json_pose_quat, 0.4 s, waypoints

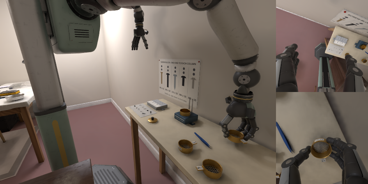R 452 -611 45, 0 0 -100, 76 -66 0, 51, tips 0 -37 145, 23 21 147, 0 32 147, -23 24 147. L 568 108 426, 0 0 -100, 0 -100 0, 126, tips 0 76 145, 23 -74 147, 0 -74 147, -23 -74 147. Base. Camera -140 -724 385, 59 75 -29, 77 -63 -6
{"right": {"position": [0.452, -0.611, 0.045], "rotation": [0.002, 0.910, 0.415, 0.001], "gripper": 0.051, "thumb": [0.000, -0.037, 0.145], "index": [0.023, 0.021, 0.147], "middle": [0.000, 0.032, 0.147], "ring": [-0.023, 0.024, 0.147]}, "left": {"position": [0.568, 0.108, 0.426], "rotation": [0.001, -1.000, 0.000, 0.001], "gripper": 0.126, "thumb": [0.000, 0.076, 0.145], "index": [0.023, -0.074, 0.147], "middle": [0.000, -0.074, 0.147], "ring": [-0.023, -0.074, 0.147]}, "base": [0.000, 0.000, 0.000]}

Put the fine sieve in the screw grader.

{"right": {"position": [0.445, -0.539, 0.120], "rotation": [-0.001, 0.774, 0.634, -0.002], "gripper": 0.037, "thumb": [0.000, -0.024, 0.142], "index": [0.023, 0.013, 0.144], "middle": [0.000, 0.024, 0.145], "ring": [-0.023, 0.015, 0.145]}, "left": {"position": [0.567, 0.108, 0.427], "rotation": [0.000, -1.000, 0.000, 0.001]}}
